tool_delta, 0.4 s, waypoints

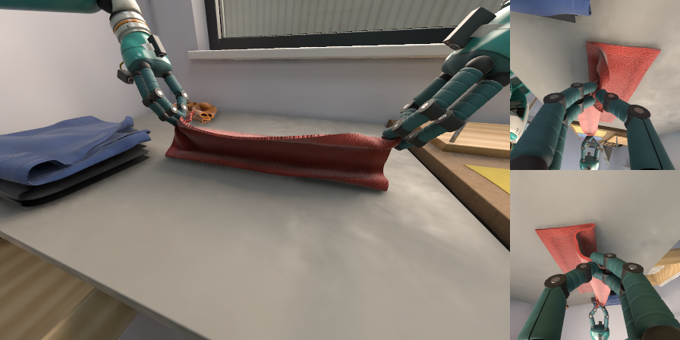R 207 86 234, -48 87 6, -33 -12 -94, 0, tips 0 -1 143, 12 2 145, -12 -1 144. L -160 88 361, 41 87 -26, 32 12 94, 0, tips 0 9 145, 12 -6 146, -12 -6 147. Base. Head 14 32. Camera 979, 0 52 85, 100 0 0

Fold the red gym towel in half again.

R498545497514498497500t500525482i500478487m500483490 L499451497487498503500t500469480i500524486m500525485 B500500500 E500500
